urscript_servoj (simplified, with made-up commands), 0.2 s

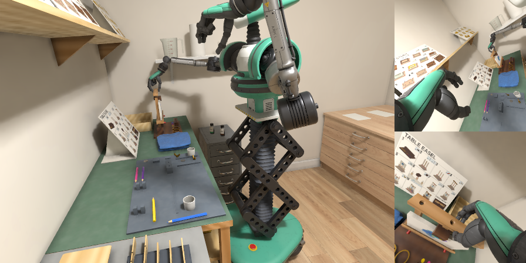R joints 29 81 -13 73 89 -64 -14, 487 -603 1063, 1 3 -100, 100 -3 1, 25, tips 15 26 124, 24 66 125, 6 66 125, -10 43 56, -22 42 51. L joints 30 59 41 120 117 -98 -8, 301 303 1326, 30 -40 -87, -51 71 -50, 57, tips 15 -11 124, 23 -83 126, 6 -82 126, -10 -40 66, -21 -39 59. Torso joints 317. Base. Camera 488 1039 1315, -16 -93 -34, -98 19 -8
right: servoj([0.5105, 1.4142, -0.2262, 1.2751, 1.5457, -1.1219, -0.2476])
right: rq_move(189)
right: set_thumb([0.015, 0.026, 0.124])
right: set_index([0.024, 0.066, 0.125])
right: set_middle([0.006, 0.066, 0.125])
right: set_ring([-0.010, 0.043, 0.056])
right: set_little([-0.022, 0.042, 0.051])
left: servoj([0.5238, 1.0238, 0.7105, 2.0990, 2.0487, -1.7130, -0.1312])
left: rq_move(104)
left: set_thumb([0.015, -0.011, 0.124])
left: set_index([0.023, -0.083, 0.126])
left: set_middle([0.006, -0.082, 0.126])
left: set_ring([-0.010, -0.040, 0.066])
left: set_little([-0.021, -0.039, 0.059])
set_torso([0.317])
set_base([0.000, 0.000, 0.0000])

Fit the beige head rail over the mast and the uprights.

right: servoj([0.4965, 1.4119, -0.2260, 1.2730, 1.5494, -1.1078, -0.2512])
right: rq_move(228)
right: set_thumb([0.017, 0.044, 0.119])
right: set_index([0.023, 0.056, 0.122])
right: set_middle([0.006, 0.056, 0.122])
left: set_little([-0.021, -0.040, 0.059])
set_base([0.000, 0.000, 0.0002])
